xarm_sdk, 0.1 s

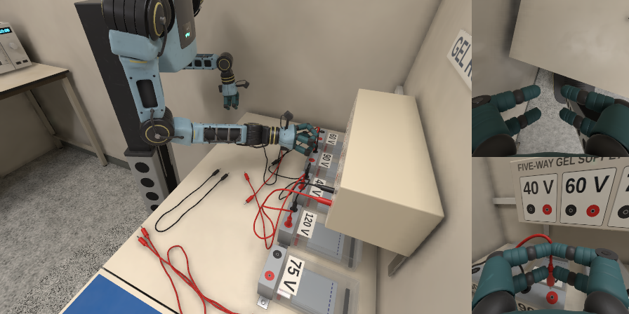R 537 -126 146, 100 -8 -1, -8 -100 1, 0, tips 19 -4 107, 19 5 107, -19 10 106, -19 -10 106. L 224 247 56, 14 -1 -99, -6 -100 0, 24, tips 19 20 109, 19 -20 109, -19 -20 109, -19 20 109. Base. Camera 312 -768 580, -6 78 -63, 100 7 -2
right.set_servo_cartesian([537.3, -125.7, 146.1, 129.1, -89.0, 46.1])
right.set_gripper_position(0)
right.move_thumb(18.6, -3.9, 106.6)
right.move_index(18.6, 5.4, 106.9)
right.move_middle(-18.6, 10.1, 106.4)
right.move_ring(-18.6, -9.7, 106.5)
left.set_servo_cartesian([224.5, 247.0, 56.4, 179.7, -7.9, -3.4])
left.set_gripper_position(180)
left.move_thumb(18.6, 20.0, 108.9)
left.move_index(18.6, -19.8, 108.8)
left.move_middle(-18.6, -20.4, 109.0)
left.move_ring(-18.6, 20.5, 109.2)
base.move(0.0, 0.0, 0.0)

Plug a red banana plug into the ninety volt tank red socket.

right.set_servo_cartesian([540.8, -127.6, 139.5, 180.7, -88.9, -5.8])
right.set_gripper_position(3)
right.move_thumb(18.6, 9.1, 93.5)
right.move_index(18.6, -14.9, 83.8)
right.move_middle(-18.6, -10.6, 85.1)
right.move_ring(-18.6, 11.3, 85.0)
left.set_servo_cartesian([224.3, 247.0, 56.4, 179.8, -7.8, -3.4])
left.set_gripper_position(181)
left.move_thumb(18.5, 19.9, 108.8)
left.move_index(18.6, -19.7, 108.9)
left.move_middle(-18.6, -21.1, 109.3)
left.move_ring(-18.6, 20.9, 108.9)
base.move(0.1, 0.0, 0.0)
